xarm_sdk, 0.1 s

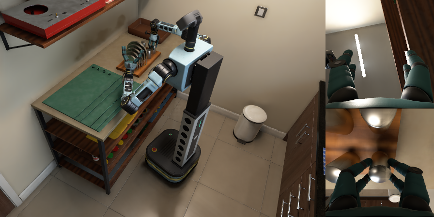R 600 -328 931, 0 0 -100, 23 -97 0, 31, tips 19 -23 131, 19 24 131, -19 24 131, -19 -24 131. L 411 134 1190, 23 -45 86, 90 43 -2, 112, tips 19 66 131, 19 -66 131, -19 -66 131, -19 66 131. Base. Camera -595 1184 2128, 38 -58 -72, -77 -63 10
right.set_servo_cartesian([600.5, -327.9, 930.9, -179.9, -0.1, 13.5])
right.set_gripper_position(239)
right.move_thumb(19.5, -23.1, 131.3)
right.move_index(18.6, 24.4, 130.7)
right.move_middle(-18.6, 24.3, 130.7)
right.move_ring(-18.6, -23.7, 130.8)
left.set_servo_cartesian([411.0, 134.1, 1189.9, -1.3, 30.1, -64.9])
left.set_gripper_position(850)
left.move_thumb(18.6, 66.1, 131.1)
left.move_index(18.6, -66.1, 131.0)
left.move_middle(-18.6, -66.1, 131.0)
left.move_ring(-18.6, 66.1, 131.0)
base.move(0.0, 0.0, 0.0)

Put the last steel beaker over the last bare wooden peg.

right.set_servo_cartesian([600.7, -328.0, 929.2, -179.9, 0.0, 13.5])
right.set_gripper_position(354)
right.move_thumb(19.4, -33.1, 131.3)
right.move_index(18.6, 33.4, 130.7)
right.move_middle(-18.6, 33.3, 130.7)
right.move_ring(-18.6, -32.7, 130.8)
left.set_servo_cartesian([411.6, 133.7, 1189.7, -1.3, 30.2, -65.0])
left.move_thumb(18.6, 66.1, 131.0)
left.move_index(18.6, -66.2, 131.0)
left.move_middle(-18.6, -66.2, 131.0)
left.move_ring(-18.6, 66.2, 131.0)
base.move(0.0, 0.1, 0.0)
